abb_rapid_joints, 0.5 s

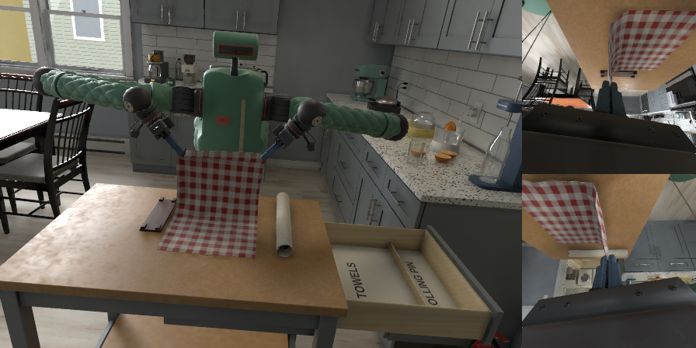R joints 113 65 -104 124 -58 55 -45, 634 -180 1079, 6 64 -77, -99 -6 -13, 2. L joints 92 54 -80 115 119 -67 131, 673 111 1086, -7 -64 -77, 96 -26 13, 2. Torso joints 588. Base. Camera 1784 -22 1473, -92 10 -37, 8 99 8
T_ROB_R: MoveAbsJ [113.0,64.7,-104.0,123.7,-57.8,55.2,-44.9], vmax, fine, tool0;
T_ROB_R: g_MoveTo 1.6;
T_ROB_L: MoveAbsJ [92.1,54.1,-79.8,115.4,119.3,-67.2,131.2], vmax, fine, tool0;
T_ROB_L: g_MoveTo 1.8;
Set_torso [588.3];
Set_base [0.0,0.0,0.0];

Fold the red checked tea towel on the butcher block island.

T_ROB_R: MoveAbsJ [108.3,56.8,-106.4,108.9,-52.4,60.3,-53.0], vmax, fine, tool0;
T_ROB_R: g_MoveTo 0.0;
T_ROB_L: MoveAbsJ [90.3,44.8,-83.6,98.4,120.5,-73.8,125.1], vmax, fine, tool0;
T_ROB_L: g_MoveTo 0.0;
Set_base [-0.1,0.0,0.0];
